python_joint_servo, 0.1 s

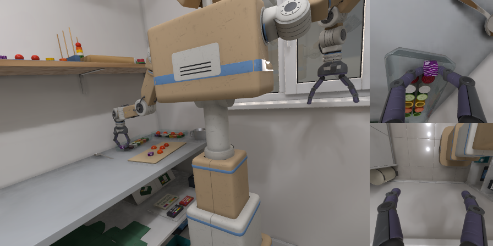R joints -31 128 14 138 -51 5 66, 248 -382 262, 0 0 -100, 0 100 0, 126, tips 0 -74 146, 0 74 147. L joints 1 27 90 63 -12 -77 -139, 56 753 38, 6 21 -98, -49 86 15, 26, tips 0 21 146, 0 -22 147. Torso joints 691. Base. Camera -714 -370 381, 79 59 -18, 58 -81 -12
right.servo_j([-0.549, 2.239, 0.247, 2.416, -0.894, 0.095, 1.149])
right.gripper.move(0.126)
right.move_thumb(0.000, -0.074, 0.146)
right.move_index(0.000, 0.074, 0.147)
left.servo_j([0.020, 0.468, 1.570, 1.097, -0.205, -1.351, -2.431])
left.gripper.move(0.026)
left.move_thumb(0.000, 0.021, 0.146)
left.move_index(0.000, -0.022, 0.147)
torso.move(0.691)
base.move(0.000, 0.000, 0.000)

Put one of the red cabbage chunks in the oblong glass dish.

left.servo_j([0.014, 0.469, 1.561, 1.051, -0.201, -1.302, -2.427])
left.gripper.move(0.011)
left.move_thumb(0.000, 0.015, 0.144)
left.move_index(0.000, -0.013, 0.144)
